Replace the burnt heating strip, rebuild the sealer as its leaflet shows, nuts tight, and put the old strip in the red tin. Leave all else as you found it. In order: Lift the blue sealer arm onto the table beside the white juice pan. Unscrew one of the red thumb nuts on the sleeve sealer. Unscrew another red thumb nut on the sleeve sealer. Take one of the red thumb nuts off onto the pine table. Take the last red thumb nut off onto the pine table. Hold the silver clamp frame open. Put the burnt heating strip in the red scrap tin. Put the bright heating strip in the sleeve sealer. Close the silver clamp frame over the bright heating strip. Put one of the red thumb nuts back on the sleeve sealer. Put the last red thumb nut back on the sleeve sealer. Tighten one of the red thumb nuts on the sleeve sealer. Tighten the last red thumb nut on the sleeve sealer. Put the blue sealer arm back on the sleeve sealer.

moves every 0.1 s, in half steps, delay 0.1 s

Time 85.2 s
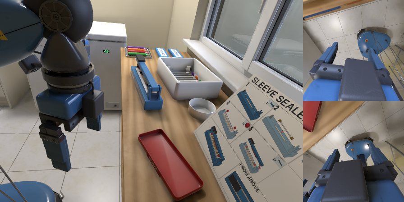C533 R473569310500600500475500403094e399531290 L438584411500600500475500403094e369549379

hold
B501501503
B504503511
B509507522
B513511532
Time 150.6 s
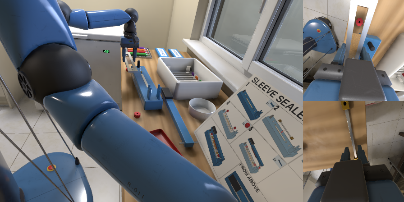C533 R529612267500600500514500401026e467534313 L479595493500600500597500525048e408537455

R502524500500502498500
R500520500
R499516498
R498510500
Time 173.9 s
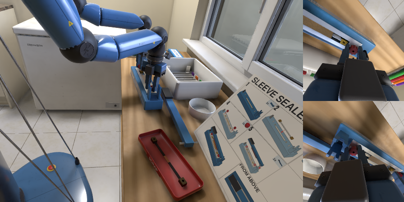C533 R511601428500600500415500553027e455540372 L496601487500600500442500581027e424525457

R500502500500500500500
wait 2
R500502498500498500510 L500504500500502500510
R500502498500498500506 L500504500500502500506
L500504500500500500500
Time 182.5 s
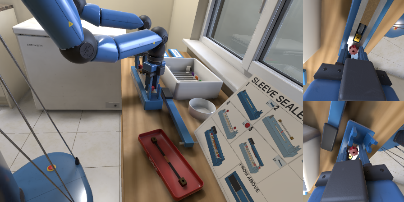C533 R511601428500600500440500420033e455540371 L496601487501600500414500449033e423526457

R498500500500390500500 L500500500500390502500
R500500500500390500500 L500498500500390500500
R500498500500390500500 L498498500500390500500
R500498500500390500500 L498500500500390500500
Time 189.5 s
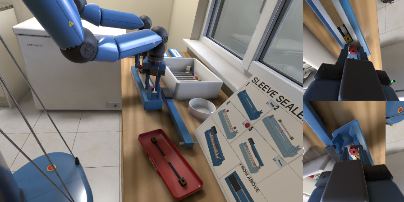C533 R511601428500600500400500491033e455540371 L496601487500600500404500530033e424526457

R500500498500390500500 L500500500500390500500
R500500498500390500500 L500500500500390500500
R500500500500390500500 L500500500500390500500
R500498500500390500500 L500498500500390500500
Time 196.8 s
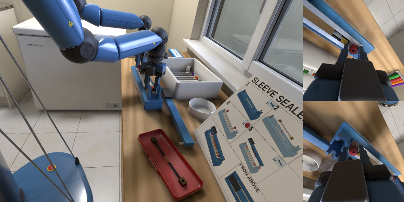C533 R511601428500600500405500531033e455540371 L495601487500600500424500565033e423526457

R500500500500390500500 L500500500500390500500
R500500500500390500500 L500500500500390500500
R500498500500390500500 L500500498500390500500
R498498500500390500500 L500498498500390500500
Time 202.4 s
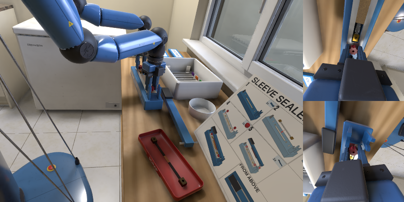C533 R511601428500600500416500445027e455540371 L495601487500600500402500481027e424526457

R500500500500598500500 L500500502500598500500
R500500500500582500500 L500500502500582500500
R500500500500564500500 L500500500500566500500
R500500500500550500500 L498500500500550500500
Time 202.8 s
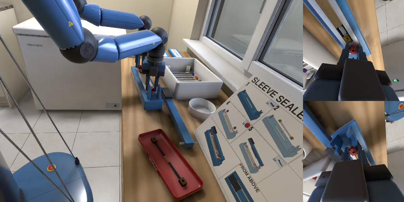C533 R511601428500600500401500513027e455540371 L496601487500600500413500550028e424526457

R500500500500534500500 L498500500500532500500
L498500500500516500500
hold
R500500500500504500500
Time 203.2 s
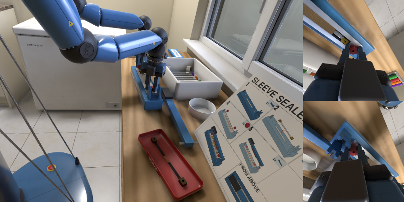C533 R511601428500600500407500536026e455540371 L496601487500600500428500570026e423526457

hold
R500500500500504500510 L498500500500502500510
R500500500500504500507 L500500500500502500507
hold
hold
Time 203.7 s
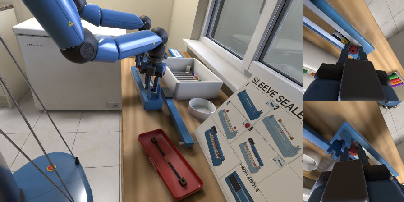C533 R511601428500600500407500537034e455540371 L495601487500600500429500570036e423526457

R500486500 L500486500
R500462500 L500464500
R500440498500500500517 L492450506500498500527
R503426495500496500500 L477446519500494500500
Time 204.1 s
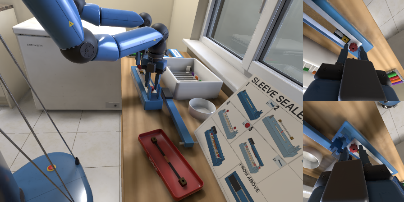C533 R511596428500600500407500538033e455540371 L495596488500600500429500570033e423527456

R521436482500486500500 L458456539500490500500
R544462461500470500500 L440476561500484502500
R567486444500458500500 L428490575500480502500
R580498433498450500500 L424492576500480500500
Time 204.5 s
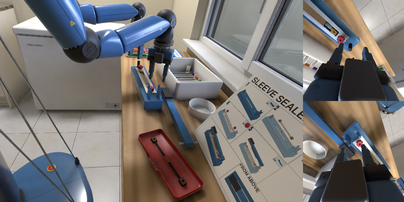C533 R518585422500600501403500523050e457539371 L485589498500600500423500563060e416531459

R581518431498448500500 L422492576500480500500
R571546437500452500500 L424490576500480500500
R550566455500466500500 L432492566500482502500
R526574478500482498500 L448494551500486502500
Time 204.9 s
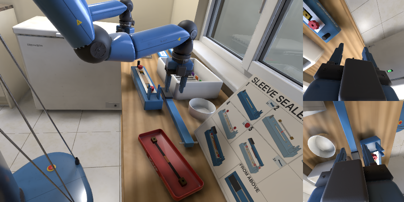C533 R534592408499600500401500487050e465537367 L468587515501600500414501551060e407534464

R510564492 L468498531
R500542498 L486498513502498500500
R498520501500500500500
hold
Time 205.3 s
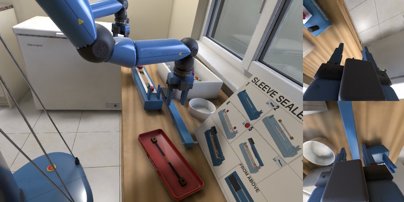C533 R537603406500600500402500482050e467536366 L462586521500600500411500547060e404535466

R500500500 L500500498
hold
hold
hold
R500512500
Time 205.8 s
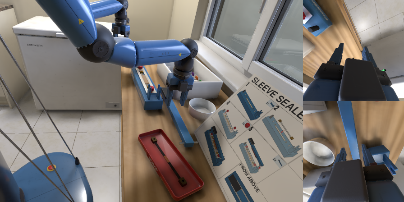C533 R536604407500600500402500482050e468536367 L463586520500600500411500547060e404535466

R500528500
R498538500
R500542500
R500534500
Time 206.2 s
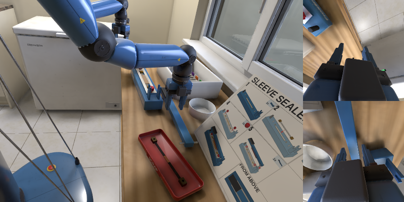C533 R536610406500600500402500482050e468536367 L463586520500600500411500547060e404535466

R500522500
R500512500
hold
hold
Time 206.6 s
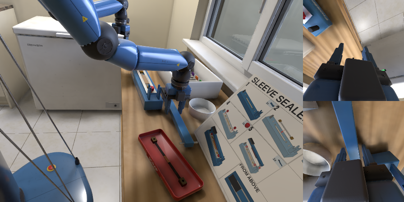C533 R536615407500600500402500482050e470535368 L463586520500600500411500547060e404535466

hold
R498500500500498500460
R498500500500498500460
R500498500500500500460
R500498500
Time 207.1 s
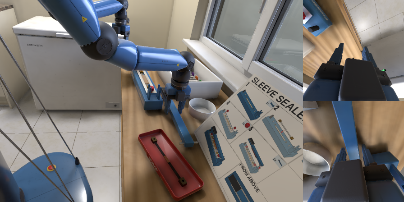C533 R536615406500600500402500481050e469535368 L463586520500600500411500547060e404535466

R500500500500500500464
hold
R500498500
R500488500
R500472500
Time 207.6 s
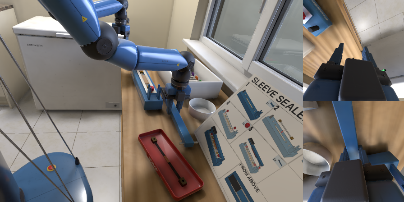C533 R536615407500600500402500481032e470535368 L463586520500600500411500547060e404535466

R500450500
R500430502
R497422505
R491424512
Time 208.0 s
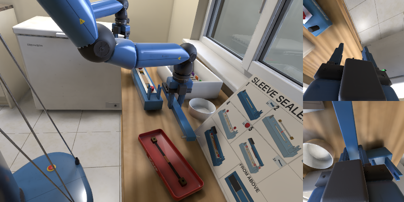C533 R537605407500600500402500481032e468536367 L463586520500600500411500547060e404535466

R480426530
R469426550500498500500
R459432566
R453440573500498500500
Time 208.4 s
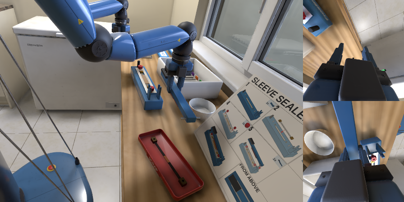C533 R532589413500600500402500480032e466537369 L463586520500600500411500547060e404535466

R452460577500496500500
R452482577
R453494575500498500500
R455496575500496500500
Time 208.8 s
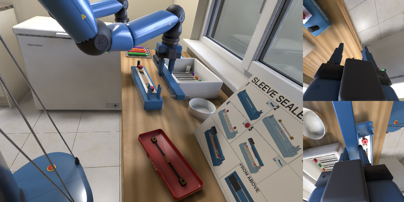C533 R522581430500600500402500479032e463535376 L463586520500600500411500547060e404535466

R453496575
R453496575502498500500
R453496575502496500500
R453496575
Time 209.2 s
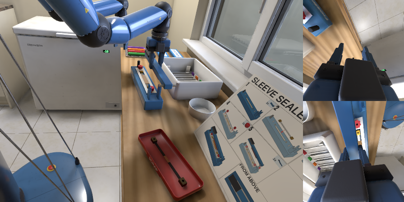C533 R512581446500600500403500477032e461531385 L463586520500600500411500547060e404535466

R459502566
R467512552500498500500
R480522530
R490530514
